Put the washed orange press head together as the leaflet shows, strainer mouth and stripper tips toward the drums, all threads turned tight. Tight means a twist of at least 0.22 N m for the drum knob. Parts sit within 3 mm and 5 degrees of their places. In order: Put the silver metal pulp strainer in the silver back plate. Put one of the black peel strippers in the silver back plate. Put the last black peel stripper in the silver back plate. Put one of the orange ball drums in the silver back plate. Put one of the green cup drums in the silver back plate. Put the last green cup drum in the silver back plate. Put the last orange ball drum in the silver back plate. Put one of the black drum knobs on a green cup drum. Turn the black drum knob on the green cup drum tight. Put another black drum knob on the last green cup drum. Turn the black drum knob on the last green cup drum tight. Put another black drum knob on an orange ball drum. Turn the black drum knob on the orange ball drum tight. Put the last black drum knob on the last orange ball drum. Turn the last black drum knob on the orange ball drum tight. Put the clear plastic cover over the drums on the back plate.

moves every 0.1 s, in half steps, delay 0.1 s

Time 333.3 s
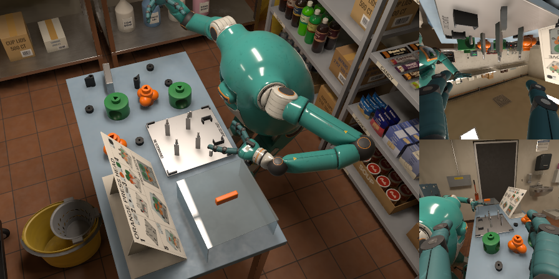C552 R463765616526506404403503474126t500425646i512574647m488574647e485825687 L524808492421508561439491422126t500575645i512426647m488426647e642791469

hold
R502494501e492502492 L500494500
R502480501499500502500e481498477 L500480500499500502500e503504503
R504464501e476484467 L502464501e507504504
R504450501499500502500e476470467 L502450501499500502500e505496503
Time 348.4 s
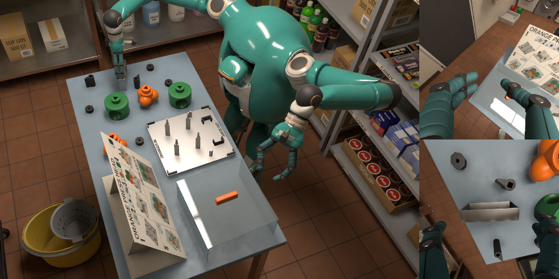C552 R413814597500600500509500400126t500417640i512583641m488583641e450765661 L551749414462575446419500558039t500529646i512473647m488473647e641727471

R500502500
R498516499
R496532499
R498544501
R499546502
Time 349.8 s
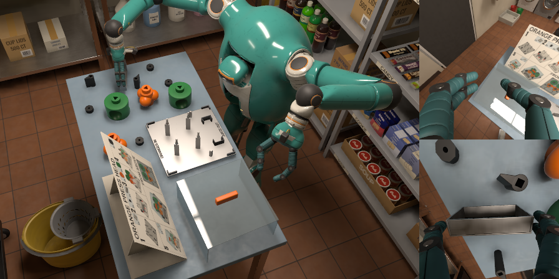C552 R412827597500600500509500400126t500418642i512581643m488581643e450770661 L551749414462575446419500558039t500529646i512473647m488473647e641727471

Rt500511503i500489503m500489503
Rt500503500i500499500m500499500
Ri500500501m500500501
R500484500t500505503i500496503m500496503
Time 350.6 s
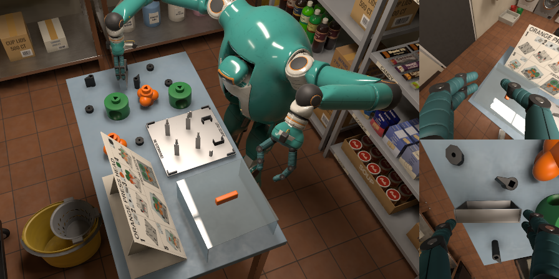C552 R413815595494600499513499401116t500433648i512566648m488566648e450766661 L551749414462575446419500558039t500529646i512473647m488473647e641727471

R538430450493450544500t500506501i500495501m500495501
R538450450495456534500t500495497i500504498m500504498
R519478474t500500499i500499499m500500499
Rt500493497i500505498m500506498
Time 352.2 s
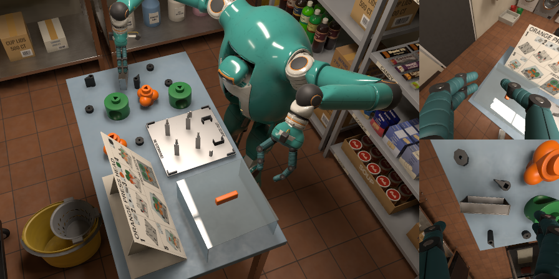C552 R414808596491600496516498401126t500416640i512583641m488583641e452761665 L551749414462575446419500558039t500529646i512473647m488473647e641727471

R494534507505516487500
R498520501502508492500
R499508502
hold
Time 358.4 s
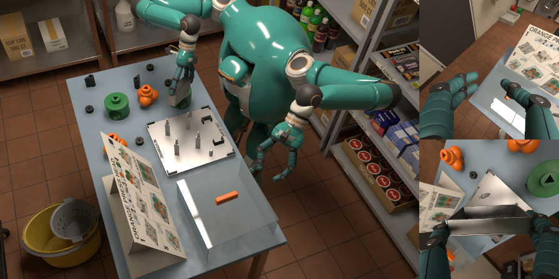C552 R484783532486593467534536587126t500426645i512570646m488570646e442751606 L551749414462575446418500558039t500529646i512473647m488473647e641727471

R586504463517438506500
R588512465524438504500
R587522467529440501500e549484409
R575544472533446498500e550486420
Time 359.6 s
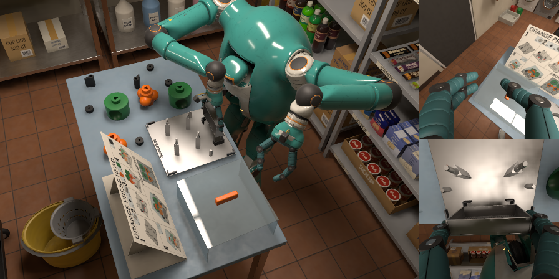C552 R514812521501600499461501592126t500426645i512570646m488570646e458759572 L551749414462575446419500558039t500529646i512473647m488473647e641727471

R500500500
hold
R498504499
R498508499501500498500
R498510499
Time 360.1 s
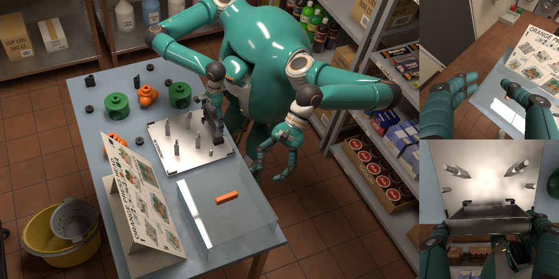C552 R514812521501600499461501592126t500426645i512570646m488570646e458759572 L551749414462575446419500558039t500529646i512473647m488473647e641727471

R496508499501500498500
R496508499499502498500
R498510499499502498500
R498510499499500498500
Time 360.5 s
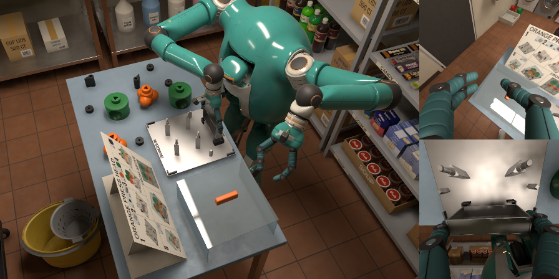C552 R513815521503600499462502592126t500426645i512570646m488570646e458761573 L551749414462575446419500558039t500529646i512473647m488473647e641727471

R498510499501500498500
R500510500501500498500
R500510500
R500510500
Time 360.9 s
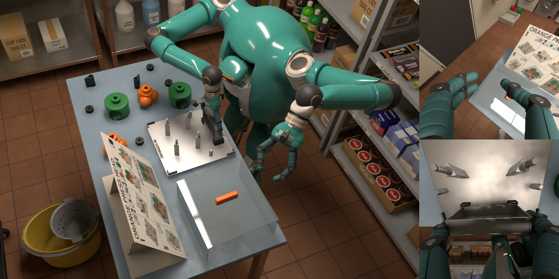C552 R513817521504600499462503592126t500426645i512570646m488570646e457763573 L551749414462575446419500558039t500529646i512473647m488473647e641727471

R500510500
R500510500
R500510500
R500510500
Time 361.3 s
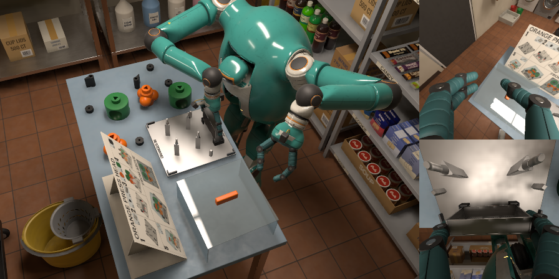C552 R513819521504600499462503592126t500426645i512570646m488570646e457764574 L551749414462575446419500558039t500529646i512473647m488473647e641727471

R500510500
R500510500
R500510500
R500510500
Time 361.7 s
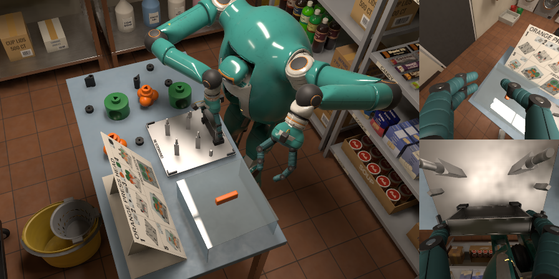C552 R513822521504600499462503592126t500426645i512570646m488570646e457766574 L551749414462575446419500558039t500529646i512473647m488473647e641727471

R498510499
hold
R500500500
R500498500
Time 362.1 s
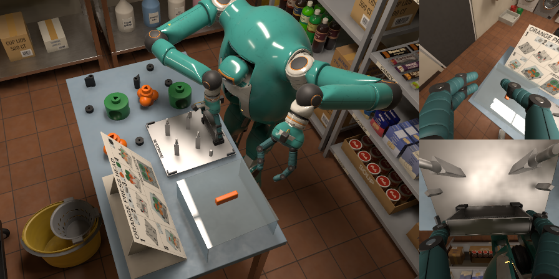C552 R513823521504600499462503592126t500426645i512570646m488570646e457766574 L551749414462575446419500558039t500529646i512473647m488473647e641727471

hold
hold
hold
hold
Rt500519506i500483504m500480504
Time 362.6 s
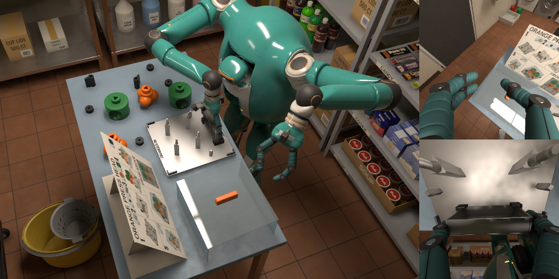C552 R513823521504600499462503592126t500426645i512570646m488570646e457766574 L551749414462575446419500558039t500529646i512473647m488473647e641727471

R498500499t500508503i500493502m500492502
Rt500499500i500501500m500501500
Rt500499500i500502500m500502500
R500498500t500498499i500503500m500503500
R500492500t500497498i500503500m500503500
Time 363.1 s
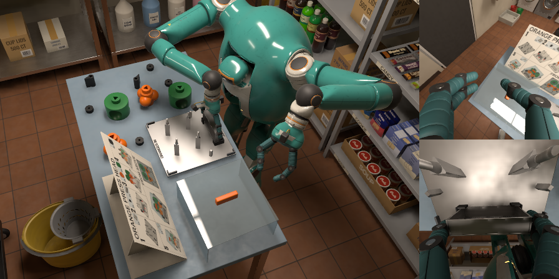C552 R513823521504600499462503592126t500423645i512572645m488572645e457766574 L551749414462575446419500558039t500529646i512473647m488473647e641727471

R500470500t500491495i500510497m500510497
R498452499498500501500t500493496i500508497m500508497
R487454501486502505500t500498499i500505498m500505498
R474468504473502507500
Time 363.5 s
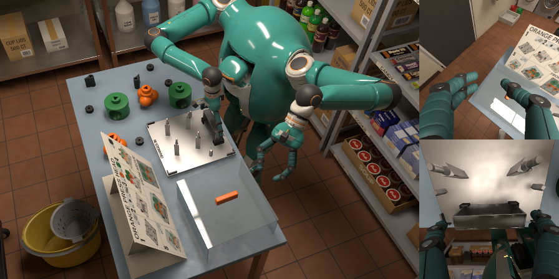C552 R513817521504600498462503592126t500417641i512580643m488580643e457763574 L551749414462575446419500558039t500529646i512473647m488473647e641727471

R462478504466502510500
R451484506466504512500
R442488508465504514500
R433488511467504514500
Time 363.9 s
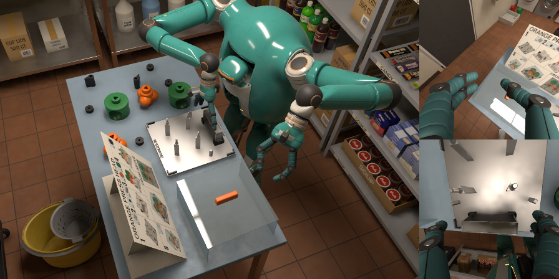C552 R505811521496597476463521590126t500418642i512581643m488581643e450760583 L551749414462575446419500558039t500529646i512473647m488473647e641727471

R418490520471506515500
R407488525475508516500
R403490532486508515500
R404490537494508515500
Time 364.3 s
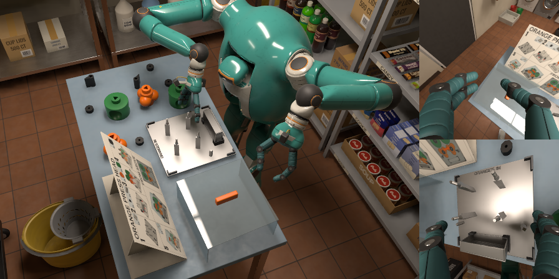C552 R487808524484588455463536586126t500418642i512581643m488581643e443760602 L551749414462575446419500558039t500529646i512473647m488473647e641727471

R404492543501510513500
R408492550504510509500
R413492558508510508500e499470582
R415492565513510507500e505466576
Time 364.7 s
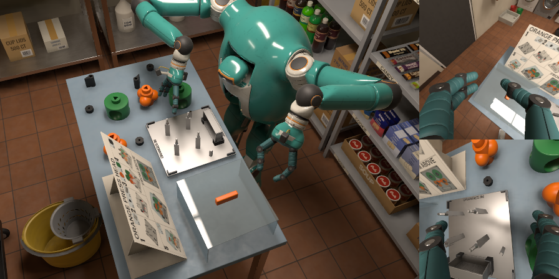C552 R466806534473585456466535587126t500418642i512581643m488581643e440757622 L551749414461575446419500558039t500529646i512473647m488473647e641727471

R420492568515510506500e510470573
R425492573515510506500
R432494577515508506500
R440496577511508505500
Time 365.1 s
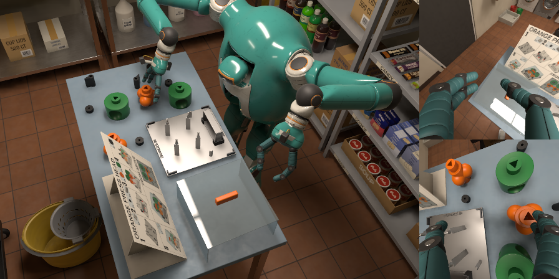C552 R449804549466588466471524593126t500418642i512581643m488581643e442750639 L551749414461575446419500558039t500529646i512473647m488473647e641727471

R456494565505506505500
R470496550501504504500
R485498527
hold
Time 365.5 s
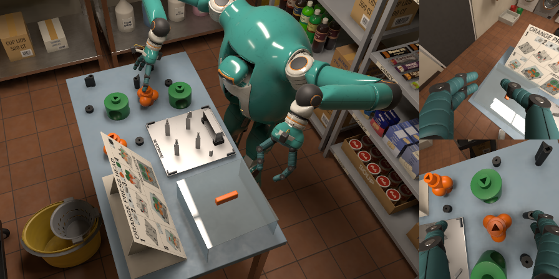C552 R438803564461588472474519595126t500418642i512581643m488581643e447747653 L551749414462575446419500558039t500529646i512473647m488473647e641727471

hold
hold
hold
R473504509502500501500t500509504i500490504m500490504
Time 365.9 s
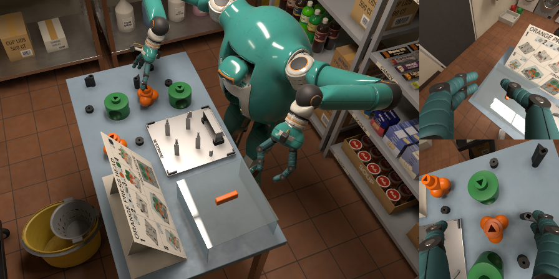C552 R438803565461588472474519595126t500418642i512581643m488581643e448746654 L551749414462575446419500558039t500529646i512473647m488473647e641727471

R443508520502502499500t500513504i500487504m500487504
R420512531504506501500i500488503m500488503
R408514536503508505500i500490501m500490501
R399516538505508505500t500501500i500487500m500487500e508498517
